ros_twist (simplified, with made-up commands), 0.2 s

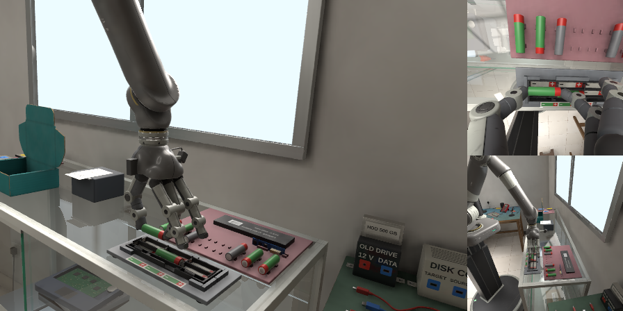R 458 185 60, 3 -5 -100, 52 -85 6, 61, tips 0 -44 176, 30 105 171, 0 40 178, -30 105 171. Base. Camera 315 -473 352, 43 88 -19, 90 -42 8

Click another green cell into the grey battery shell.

twist: {linear: {x: -0.002, y: 0.006, z: -0.046}, angular: {x: 0.00, y: 0.00, z: 0.00}}
gripper: {position: 0.046}
thumb: {thumb_x: 0.000, thumb_y: 0.000, thumb_z: 0.000}
index: {index_x: 0.000, index_y: 0.000, index_z: 0.000}
middle: {middle_x: 0.000, middle_y: 0.000, middle_z: 0.000}
ring: {ring_x: 0.000, ring_y: 0.000, ring_z: 0.000}
cmd_vel: {linear: {x: 0.000, y: 0.000}, angular: {z: 0.00}}
